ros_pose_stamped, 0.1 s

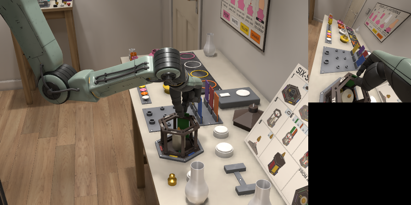R 533 -200 965, 7 6 -100, 82 57 9, 0, tips 20 42 148, 22 67 149, 8 54 76, -14 52 67. Base. Camera 20 -1108 1556, 36 80 -47, 90 -43 -3
pose: {position: {x: 0.5326, y: -0.1999, z: 0.9654}, orientation: {x: 0.463, y: 0.885, z: 0.042, w: 0.016}}
gripper: {position: 0.0000}
thumb: {thumb_x: 0.0200, thumb_y: 0.0420, thumb_z: 0.1478}
index: {index_x: 0.0220, index_y: 0.0675, index_z: 0.1491}
middle: {middle_x: 0.0081, middle_y: 0.0541, middle_z: 0.0758}
ring: {ring_x: -0.0135, ring_y: 0.0521, ring_z: 0.0669}
base: {forward: 0.0000, left: 0.0000, turn_left: 0.000}

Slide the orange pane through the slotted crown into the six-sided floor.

pose: {position: {x: 0.5391, y: -0.1981, z: 0.9842}, orientation: {x: 0.492, y: 0.869, z: 0.041, w: 0.018}}
gripper: {position: 0.0013}
thumb: {thumb_x: 0.0201, thumb_y: 0.0414, thumb_z: 0.1478}
index: {index_x: 0.0215, index_y: 0.0704, index_z: 0.1495}
middle: {middle_x: 0.0081, middle_y: 0.0531, middle_z: 0.0808}
ring: {ring_x: -0.0135, ring_y: 0.0501, ring_z: 0.0719}
